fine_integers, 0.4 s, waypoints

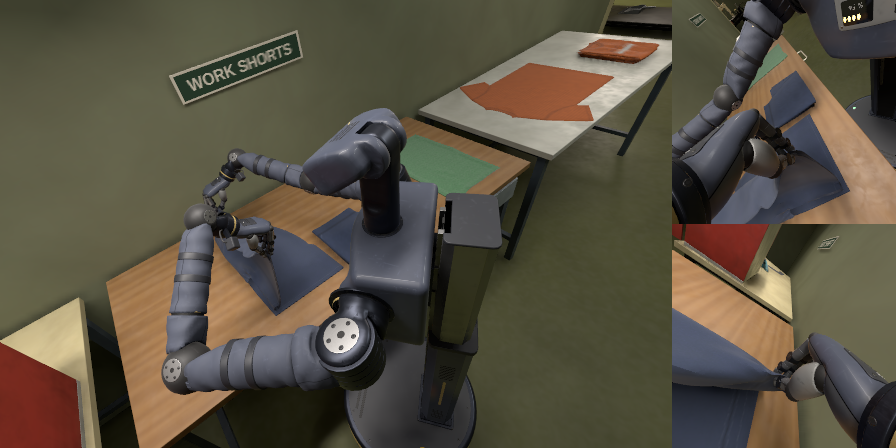R 754 -267 289, 16 22 -96, 68 68 27, 0, tips 16 36 124, 22 51 126, 4 51 126, -12 47 122, -28 49 110. L 392 -40 381, 0 0 -100, 54 84 0, 0, tips 15 -35 125, 22 -48 125, 5 -48 125, -13 -47 122, -28 -49 109. Base. Camera -51 432 1013, 30 -66 -69, -95 -27 -16
75370,-26727,28874,11560,28249,4085,0,1599,3592,12448,2192,5055,12576,373,5074,12627,-1244,4734,12207,-2766,4916,10964,39200,-3979,38102,8875,30108,-68,0,1502,-3469,12452,2166,-4832,12500,458,-4802,12550,-1265,-4689,12182,-2784,-4911,10914,0,0,0

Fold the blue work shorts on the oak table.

75678,-26126,28805,11411,28276,3985,0,2157,7896,9900,1730,2349,11139,470,3678,11809,-1244,4728,12207,-2757,4912,10965,39268,-3597,38153,8744,30148,-68,0,2168,-7934,9841,1740,-2418,11123,515,-3462,11739,-1261,-4719,12174,-2778,-4936,10912,10,0,-12
